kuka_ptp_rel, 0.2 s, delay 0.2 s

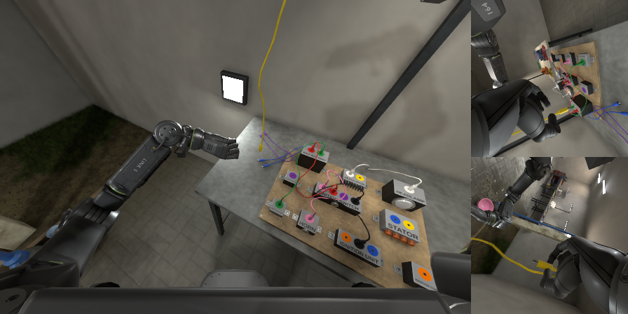R joints 104 50 -56 95 131 -61 -88, 486 -102 620, 73 56 -39, -57 81 11, 1, tips 14 29 90, 17 48 92, 5 38 52, -8 37 47, -18 35 43. L joints 38 33 -37 110 -86 62 67, 487 3 243, 62 -64 -46, 73 68 2, 7, tips 14 -25 90, 15 -52 91, 5 -36 62, -8 -34 55, -18 -33 50. Torso joints 821. Base. Head 0 50. Camera 131 0 621, 64 0 -77, 0 -100 0

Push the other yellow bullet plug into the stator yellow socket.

R: PTP_REL {A1 0.04, A2 0.02, A3 0.00, A4 0.07, A5 -0.02, A6 0.02, A7 0.07}
R: GRIP(0.0)
L: PTP_REL {A1 1.62, A2 -2.41, A3 -1.29, A4 -2.98, A5 -0.56, A6 0.09, A7 -0.91}
L: GRIP(8.5)
